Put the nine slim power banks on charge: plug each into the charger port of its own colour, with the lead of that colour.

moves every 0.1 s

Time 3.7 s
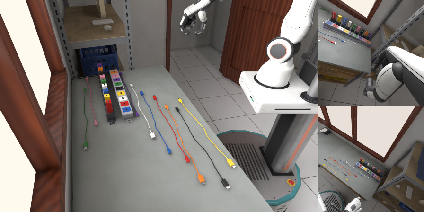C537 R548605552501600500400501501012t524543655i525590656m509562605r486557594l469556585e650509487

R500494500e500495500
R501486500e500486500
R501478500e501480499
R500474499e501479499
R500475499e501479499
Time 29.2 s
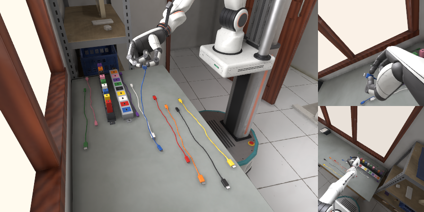C537 R487598439503550413401516505001t523549656i526580658m509564589r486561579l469560572e582495538

R503498499491512489500
R502497499491511489500
R502498500491511488500
R502498500490511489500t504515492i503486492
R501498500490511489500
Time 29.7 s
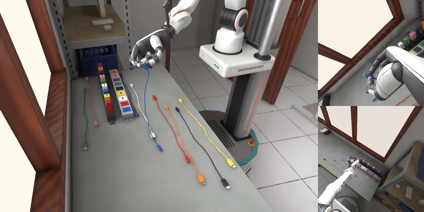C537 R487596438492534406410539521001t523549656i526580658m509564589r486561579l469560572e584494538

R501497500490510489500
R501497499490510489500
R501498500490510490500
R501498500489511490500
R502497499489511489500
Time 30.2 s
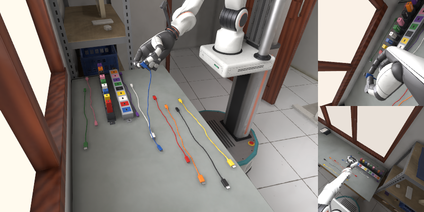C537 R487594437478518404426561528001t524549656i526580658m509564589r486561579l469560572e585494537

R502497499490510489500
R502497499490510489500
R501497499490510489500
R501496499489510490500
R502496499489510490500
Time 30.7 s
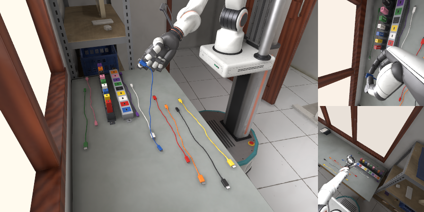C537 R486593436463506407444578528001t524549656i526580658m509564589r486561579l469560572e587494537

R502497499490511489500
R501496499489511489500
R501497499489510490500
R501497499489510491500
R501496499488510490500
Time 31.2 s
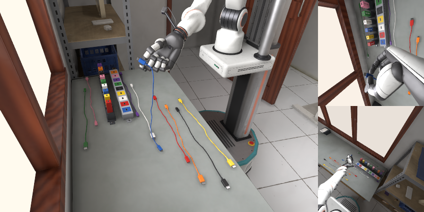C537 R486590436443496418467593518001t524549656i526580658m509564589r486561579l469560572e588494536

R501496500488510490500
R501496500489510491500
R501496499489510491500
R500496499488510490500
R501496499488511490500
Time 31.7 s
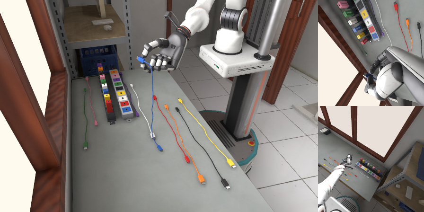C537 R485589435429491430485599503001t524549656i526580658m509564589r486561579l469560572e589494536

R501495499488511490500
R500495499489510491500
R500495499488510491500
R500496500488510490500
R500495500488510491500
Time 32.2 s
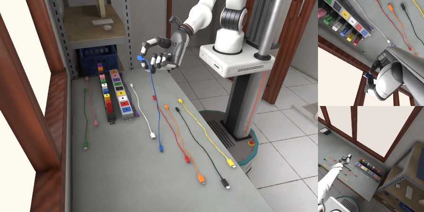C537 R484587435414492449502598482001t524549656i526580658m509564589r486561579l469560572e590494535

R500494500488510491500
R500495500489511491500
R500494500489511491500
R499495500488510490500
R499494500488510491500
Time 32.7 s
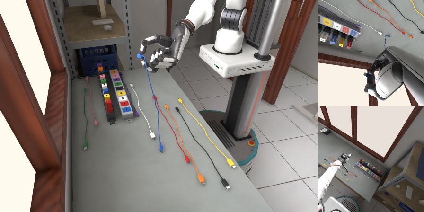C537 R483585436404500470513589457001t524549656i526580658m509564589r486561579l469560572e590494535

R499493500488511491500
R500493499488511491500
R499492499488510491500
R499492500488511491500
R498490500489511491500
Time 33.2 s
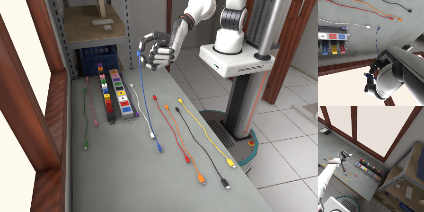C537 R483582436401512490516574435001t524549656i526580658m509564589r486561579l469560572e590494535

R498488499489511491500
R497485499490511492500
R496478498492510493500
R494470497494508496500
R493460495494506500500
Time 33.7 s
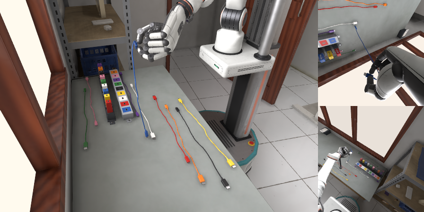C537 R480573435403525505511560421001t524549655i526580658m509564589r486561579l469560572e591494535

R493456495494505503500
R495466497495504504500
R497483499497502503500
R499494500498501502500
hold
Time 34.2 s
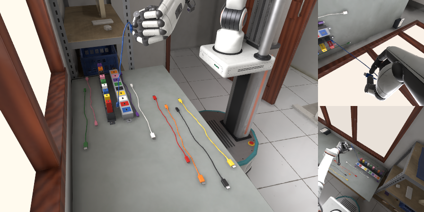C537 R478559433403522510504554416001t524549655i526580658m509564589r486561579l469560572e592493536

hold
hold
B500502500
B499509500
B499520500
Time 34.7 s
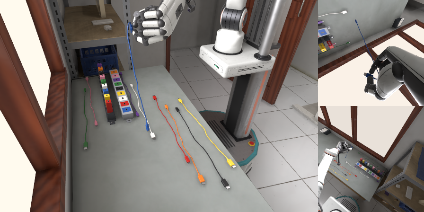C537 R478559433403522510504554416001t524549655i526580658m509564589r486561579l469560572e592493535

B498531500
B497541500
B497550499
B497557499
B496562500
